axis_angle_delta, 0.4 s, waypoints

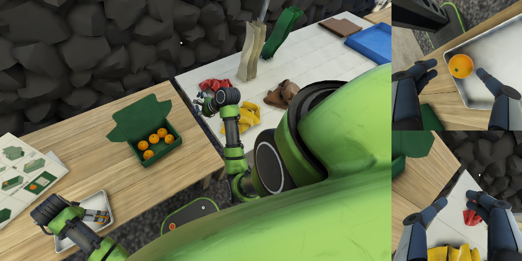R 556 -305 1021, 83 -3 -56, 43 -60 67, 34, tips 0 -26 146, 12 25 146, -12 25 147. L 317 339 861, -27 -32 -91, 46 79 -41, 73, tips 0 46 145, 12 -44 146, -12 -45 147. Base. Head -29 60. Camera 90 -32 1669, 43 -24 -87, -48 -88 0

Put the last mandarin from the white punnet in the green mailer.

right position: 0.0 0.0 0.0; gripper: 3.5; thumb: 0.0 0.0 0.0; index: 0.0 0.0 0.1; middle: 0.0 0.0 0.0
left position: -0.4 -0.3 -2.9; rotation: -0.24 -0.47 -0.85 0.6; gripper: 7.4; thumb: 0.0 0.0 0.0; index: 0.0 0.0 0.0; middle: 0.0 0.0 0.0
base: 0.0 0.0 0.0
